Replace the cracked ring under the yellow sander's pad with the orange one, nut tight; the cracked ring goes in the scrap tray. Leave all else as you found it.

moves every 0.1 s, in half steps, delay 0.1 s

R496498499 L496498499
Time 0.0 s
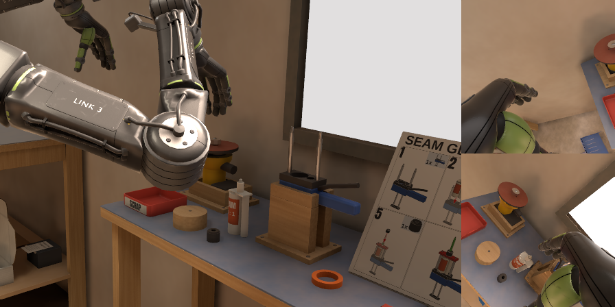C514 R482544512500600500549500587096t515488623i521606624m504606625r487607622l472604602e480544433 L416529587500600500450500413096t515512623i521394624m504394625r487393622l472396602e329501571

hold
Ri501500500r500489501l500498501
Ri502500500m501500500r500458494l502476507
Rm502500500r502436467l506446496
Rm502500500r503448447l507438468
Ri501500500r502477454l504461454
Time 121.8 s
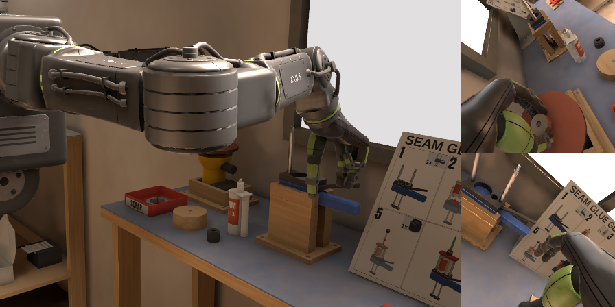C514 R542565467500600500573500569071t515504625i524589625m506590626r490540566l478539560e489519382 L491575595501600500426500567026t517475625i525435626m507433626r490458556l478459551e402530599

L500498502500454500500t498508500i499489500m500493500r500500504l500500503
L498498501500426500500t499505500i499492500r500501503l500501503
L496498501498418500500t499501500i499497500r500501507l501502505
L496496499499418498500r500501505l500501503
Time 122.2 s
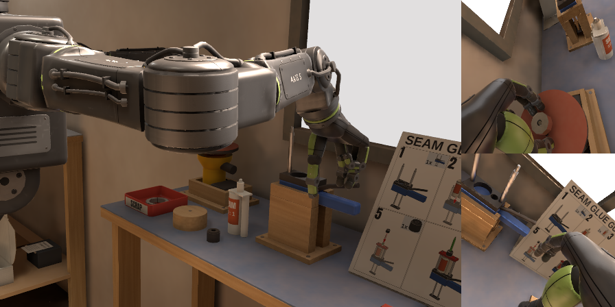C514 R542565467500600500573500569071t515504625i524589625m506590626r490540566l478539560e488519382 L492575596500600501406499534041t516482624i524425626m507426625r490459559l478459554e396530602

L497498497500418498500l500500503
L499498498498416500500i500501500r500500502l500500502e504498499
L500496500498414500500r500500502
L500498500500408500500
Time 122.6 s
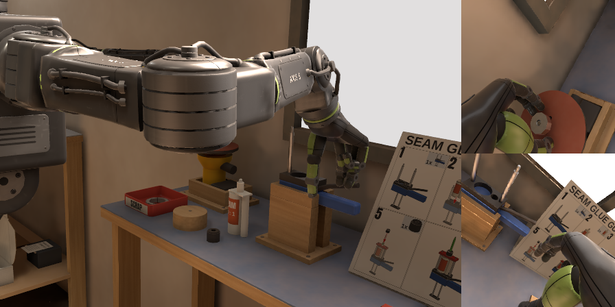C514 R542565467500600500573500569071t515504625i524589625m506590626r490540566l478539560e488519382 L491575596500600500404500472040t515481625i523426626m507426625r490460564l478460558e392528603

L498498500500398500500l501500501
L498498500500390500500r500500501
L498498501500390500500e586498457
L498498501500390500500l500501501
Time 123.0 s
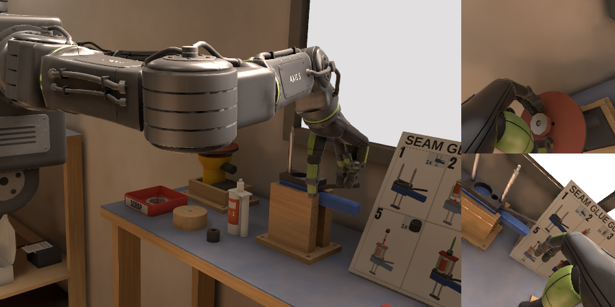C514 R542565467500600500573500569071t515504625i524589625m506590626r490540566l478539560e488519382 L492575595500600500451500413040t515481625i523426626m507426625r490460566l479460559e403529599

L498498501500390502500
L496500499499390504500t500489500i500506500m500511500e587498428
L495502497499390504500e584470423
L495498497500414502500t500495500i500507500m500506500e562466437
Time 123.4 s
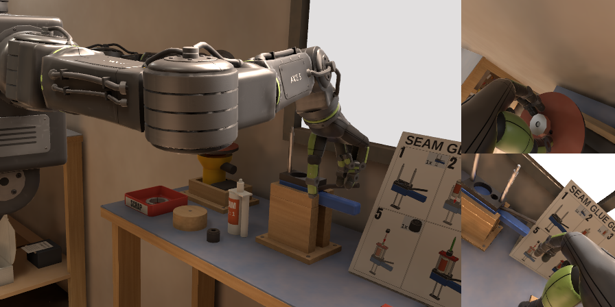C514 R542565467500600500573500569071t515504625i524589625m506590626r490540566l478539560e488519382 L492575596500600500531500405031t515476625i523429626m507431626r490460566l479461560e421529587

L494494499500460500500m499502499
L496496499500490500500t501494498i500503499m499505498r500500499l500500499
L496498501t502488497i499505498m499507497r500500497l501500497
Lt502484496i499506498m500508497
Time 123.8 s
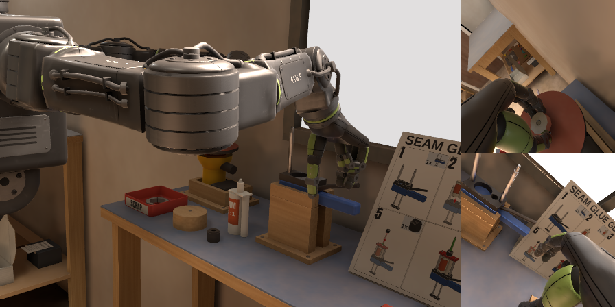C514 R542565467500600500573500569071t515504625i524589625m506590626r490540566l478539560e488519382 L492575596499600500556500417026t515474624i524433626m506433626r490460566l479461559e430525579

L498496500500524500500r500500497e488484516
L498496501500568500500r500500497l501500497e457474549
L498498501500598500500i499507498r500500497
L496498501500608500500t501486496r500500497e422482568
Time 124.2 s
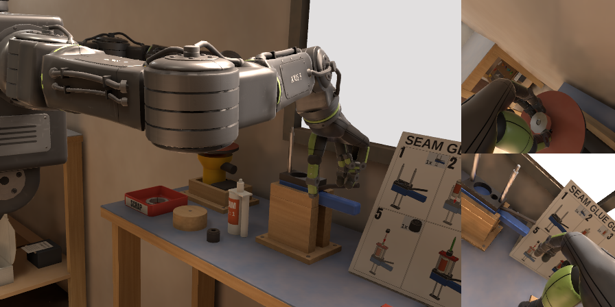C514 R542565467500600500573500569071t515504625i524589625m506590626r490540566l478539560e488519382 L492575596499600500526501403024t515472624i523433625m506434625r490460562l479461556e425522584

L498498501498610500500r500500497l500500498
L500498502500610500500
L500498500500610500500
L498498500500610500500i500506499m500506498r499499498l500499498
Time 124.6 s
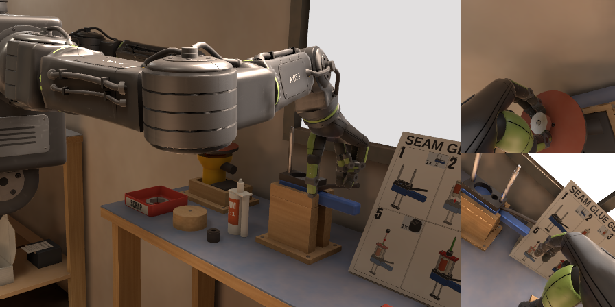C514 R542565467500600500573499569071t515504625i524589625m506590626r490540566l478539560e489519382 L491575596499600501447500415024t516473624i523434625m506435625r491460559l479461553e407520597

L498498500499604498500
L498496500499592498500
L500498500500584498500
L500498500500580498500t500486496r500498499l500499499
